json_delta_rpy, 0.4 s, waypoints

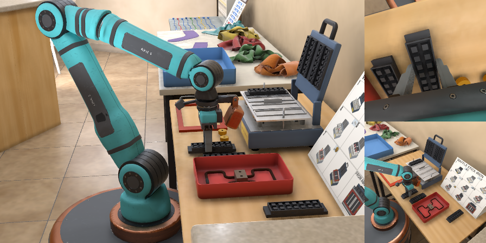R 301 -16 24, 0 0 -100, -41 91 0, 42. Camera 764 -1367 639, -35 87 -35, 93 36 -3

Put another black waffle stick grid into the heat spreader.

{"arm": {"position": {"x": 11.9, "y": 40.8, "z": 87.8}, "rotation": {"roll": 0.0, "pitch": -0.1, "yaw": 0.0}, "grip": 0.29}}
